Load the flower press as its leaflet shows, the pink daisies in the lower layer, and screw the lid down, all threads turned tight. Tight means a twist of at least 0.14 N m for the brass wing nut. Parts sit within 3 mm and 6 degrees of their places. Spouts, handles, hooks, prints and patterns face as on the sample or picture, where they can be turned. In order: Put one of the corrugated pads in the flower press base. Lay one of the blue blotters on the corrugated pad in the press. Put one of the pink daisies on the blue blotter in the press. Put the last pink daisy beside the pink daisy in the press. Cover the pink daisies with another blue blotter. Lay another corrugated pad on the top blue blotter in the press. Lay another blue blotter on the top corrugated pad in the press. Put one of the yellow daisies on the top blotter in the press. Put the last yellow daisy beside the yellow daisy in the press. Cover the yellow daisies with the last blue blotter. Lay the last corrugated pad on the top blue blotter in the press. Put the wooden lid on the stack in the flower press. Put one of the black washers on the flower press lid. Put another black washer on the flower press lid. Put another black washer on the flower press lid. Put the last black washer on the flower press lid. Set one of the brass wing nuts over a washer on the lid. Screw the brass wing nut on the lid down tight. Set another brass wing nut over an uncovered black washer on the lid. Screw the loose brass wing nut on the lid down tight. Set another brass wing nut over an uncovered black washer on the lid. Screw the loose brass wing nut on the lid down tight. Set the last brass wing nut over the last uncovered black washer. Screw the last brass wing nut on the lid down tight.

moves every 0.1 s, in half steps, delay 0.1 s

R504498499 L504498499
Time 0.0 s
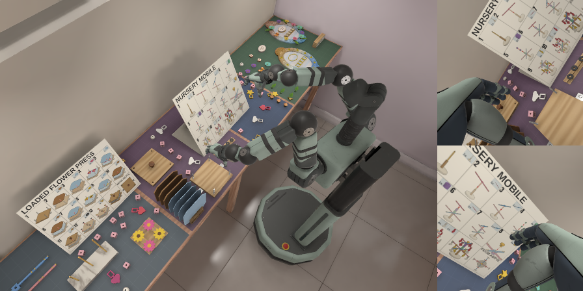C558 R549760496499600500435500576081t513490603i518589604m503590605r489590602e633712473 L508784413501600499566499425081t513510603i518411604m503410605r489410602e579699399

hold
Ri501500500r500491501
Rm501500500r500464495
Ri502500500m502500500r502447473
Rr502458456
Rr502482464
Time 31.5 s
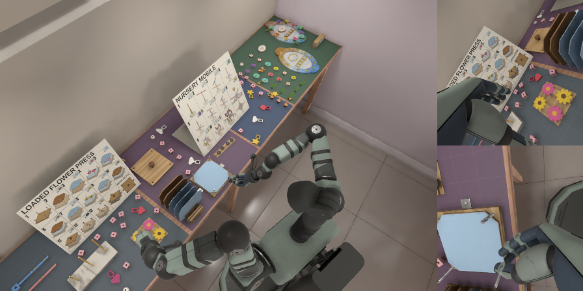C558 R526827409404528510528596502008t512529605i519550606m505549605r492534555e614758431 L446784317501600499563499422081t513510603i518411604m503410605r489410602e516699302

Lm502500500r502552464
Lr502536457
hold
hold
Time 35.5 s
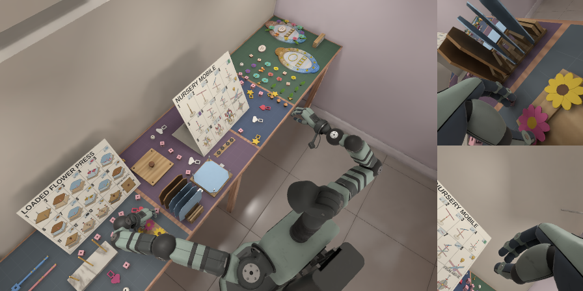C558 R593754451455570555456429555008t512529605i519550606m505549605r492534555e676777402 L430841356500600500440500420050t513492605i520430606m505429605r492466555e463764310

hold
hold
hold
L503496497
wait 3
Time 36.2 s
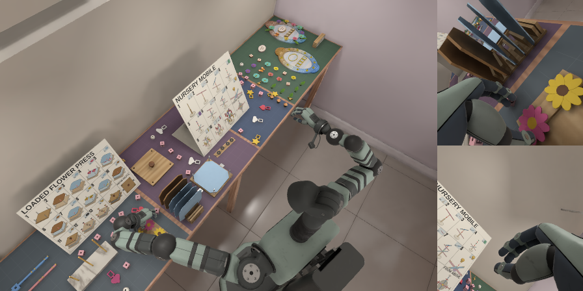C558 R593754451455570555456429555008t512529605i519550606m505549605r492534555e676777402 L430841356500600500440500420050t513492605i520430606m505429605r492466555e463763310

L501510498
L500522494
L500530494
L501528496500498500500
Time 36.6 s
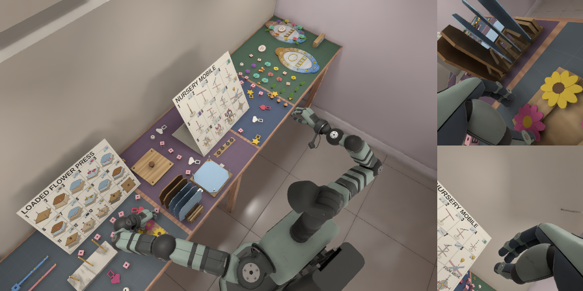C558 R593754451455570555456429555008t512529605i519550606m505549605r492534555e676777402 L430844355500600499440500420050t513492605i520430606m505429605r492466555e462765310

L501522498
L502512499
L502504499
hold
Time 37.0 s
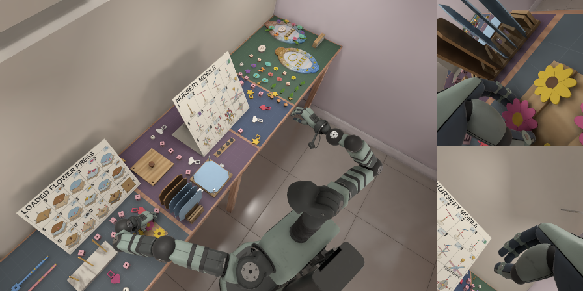C558 R592754451455570555456429555008t512529605i519550606m505549605r492534555e676777402 L429848355500600499441500419050t513492605i520430606m505429605r492466555e462769310

hold
hold
Lt500497500i500503500m500504500
L501500498t500495500i500505500m500505500
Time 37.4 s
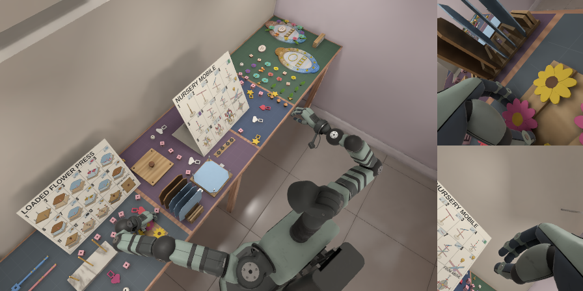C558 R593754451455570555456429555008t512529605i519550606m505549605r492534555e676777402 L429849355500600499441500419050t513492605i520430606m505430605r492466555e462769310

Lm500505500
Lt500496500i500505500m500505500
Lt500496500i500505500m500505500
Lt500496500i500506500m500505500
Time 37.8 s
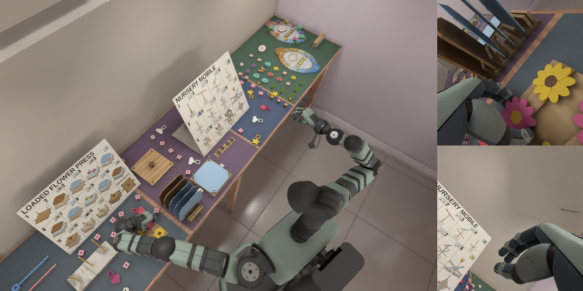C558 R592754451455570555456429555008t512529605i519550606m505549605r492534555e676777402 L429849355500600499441500419040t513489605i520436606m505436605r492466555e462769310

Lt500495500i500506500m500505500
Li500506500m500505500
Lt500495500i500506500m500505500
Lt500495500m500505500
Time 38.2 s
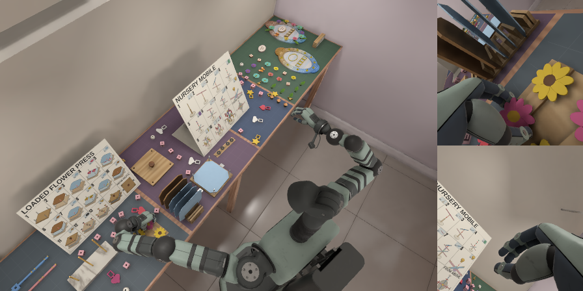C558 R593754451455570555456429555008t512529605i519550606m505549605r492534555e676777402 L429849355500600499441500419030t513485605i520443606m505442605r492466555e462769310

Lt500494500i500500499m500501500
Lt500497499i500503499m500501499
Lt500494499i499505499m500503499r500500499
Lm500504499r500500497
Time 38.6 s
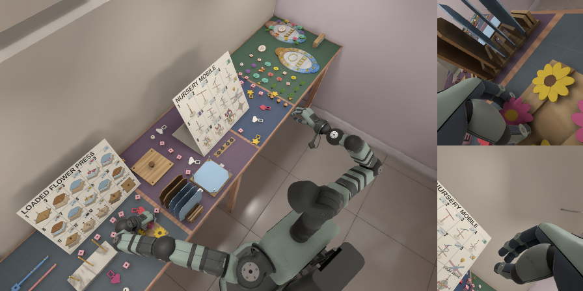C558 R593754451455570555456429555008t512529605i519550606m505549605r492534555e676777402 L429849355500600499441500419025t513482605i520445605m505444605r492466555e462769310

L501500496i499505499m500504499
L500500494t500495499m500504499r500500498
L498500492t501495499r500500498
Li500503499
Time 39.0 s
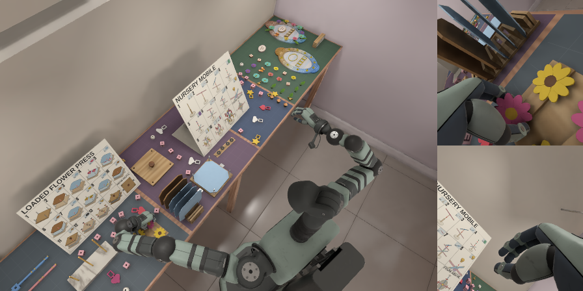C558 R593754451455570555456429555008t512529605i519550606m505549605r492534555e676777402 L429848355500600499441500419021t512480604i519448605m505446605r492466552e462769309

L498500492r500499498
L498496492
L498494492i500503500
L496490495
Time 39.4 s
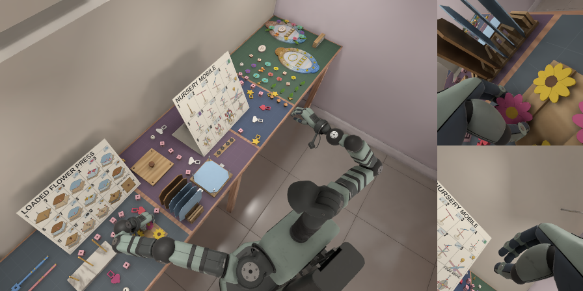C558 R593754451455570555456429555008t512529605i519550606m505549605r492534555e676777402 L429848353500600499441500419019t513479604i520448605m506446605r492465550e462770309

L498492494t500496500i500502500m500502500
L498494494t500497500i500502500m500502500
L498496494t499502501i500500501m500499501r500501506
L498498494t499499501i500503501m500502501
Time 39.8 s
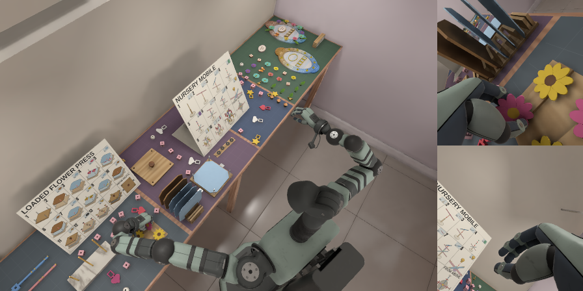C558 R592754451455570555456429555008t512529605i519550606m505549605r492534555e676777402 L428847352500600499441500419011t513474604i520451605m505450604r492465550e462769308

L498500492t499497500i500504500m500504500
Lt500495500i500506500m500505500
Lt500495500i500505500m500505500
Lt500495500m500505500
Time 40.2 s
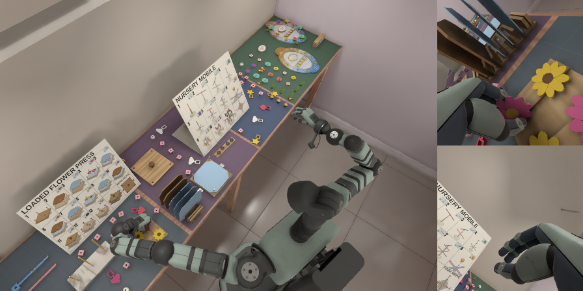C558 R592754451455570555456429555008t512529605i519550606m505549605r492534555e676777402 L427847351500600499441500419005t513472604i520455606m505453605r492466556e461770307

Lt500497500
L501492498t501496499i499504499m500501499r500500499
L501486496t501494498i499505499r500500497
L498478492t501492497i499505498m499503498
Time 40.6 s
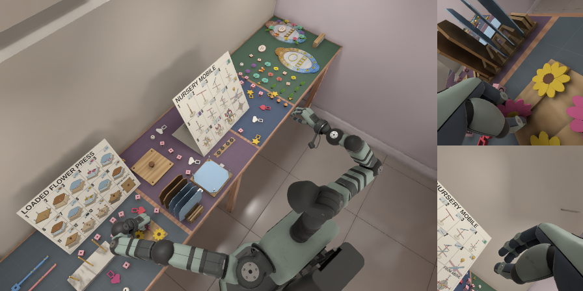C558 R592754451455570555456429555008t512529605i519550606m505549605r492534555e676777402 L427846351500600499441500419001t513471605i520458606m506456605r492466555e461770307

L498476492
L498478494t501493498r500500498
L501486496m500503499r500500498
hold
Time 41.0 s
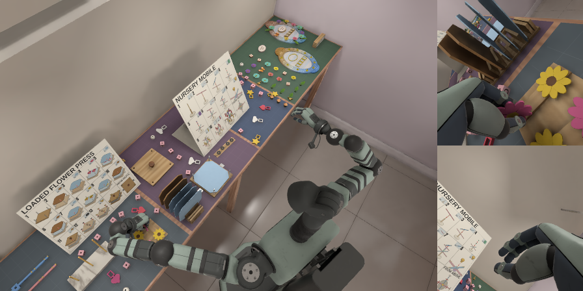C558 R593754451455570555456429555008t512529605i519550606m505549605r492534555e676777402 L426842350500600499441500419000t512470604i520458605m505456605r492466552e461767306

hold
L506480505499500498500r500499499
L508456514500498494500
L516432535499496488500
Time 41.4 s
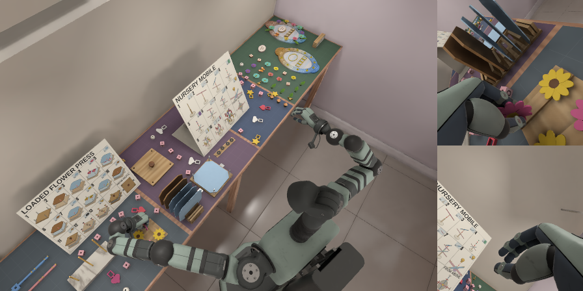C558 R592754451455570555456429555008t512529605i519550606m505549605r492534555e676777402 L426839351502600499441500419000t512470604i520459605m505456605r492466551e461766305

L521418550499494482500
L526410561500492477500
L527414563499488475500
L530418568501486475500
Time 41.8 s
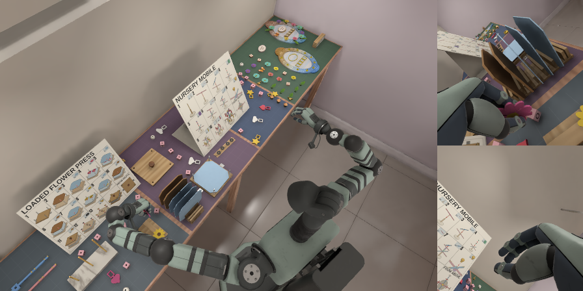C558 R593754451455570555456429555008t512529605i519550606m505549605r492534555e676777402 L431822363516599499446508416000t512470604i520459605m505456605r492465550e462762306

L535422571503484476500
L541432576505480476500
L548446578505478476500
L556464579504476478500
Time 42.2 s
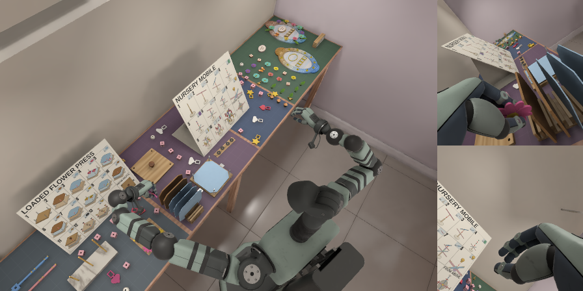C558 R593754451455570555456429555008t512529605i519550606m505549605r492534555e676777402 L439807379534594505460519410000t512470604i520459605m505456605r492465550e463758309

L567480581503474480500
L577496578502472485500
L581510570501472489500
L587522562498472494500
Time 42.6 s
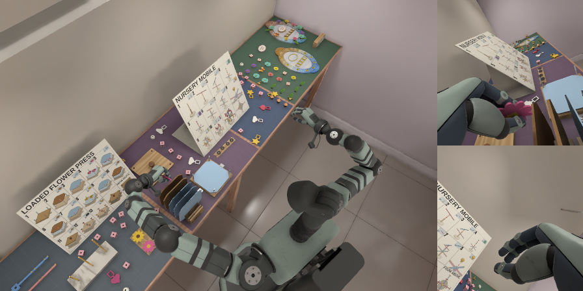C558 R592754451455570555456429555008t512529605i519550606m505549605r492534555e676777402 L453803397544589513481524405000t512470604i520459605m505456605r492465550e466750313

L591532555494472500500
L593538548491472505500
L593542542488472510500
L594548535486474517500
